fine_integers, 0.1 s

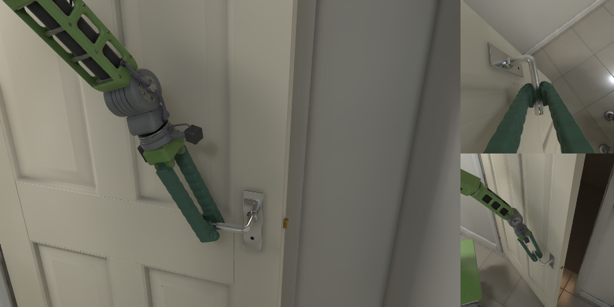R 688 -271 1012, 28 -29 -92, -93 -33 -18, 12. Camera 108 -802 1565, 69 57 -44, 63 -77 -1
68825,-27123,101246,24320,-17769,6241,1175

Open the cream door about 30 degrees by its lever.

64334,-28055,101672,24180,-18567,5439,0
